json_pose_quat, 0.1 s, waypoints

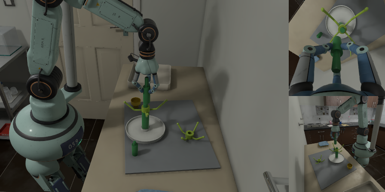R 349 190 274, 0 0 -100, 69 72 0, 24, tips 0 -20 144, 17 10 144, -17 10 144. Base. Camera 725 -581 818, -37 74 -56, 89 45 0
{"arm": {"position": [0.349, 0.190, 0.274], "rotation": [0.001, -0.373, -0.928, 0.002], "gripper": 0.024, "thumb": [0.000, -0.020, 0.144], "index": [0.017, 0.010, 0.144], "middle": [-0.017, 0.010, 0.144]}, "base": [0.000, 0.000, 0.000]}

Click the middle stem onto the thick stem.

{"arm": {"position": [0.332, 0.215, 0.264], "rotation": [0.005, -0.372, -0.928, 0.003], "gripper": 0.009, "thumb": [0.000, 0.008, 0.128], "index": [-0.016, -0.009, 0.118], "middle": [0.016, -0.010, 0.118]}}
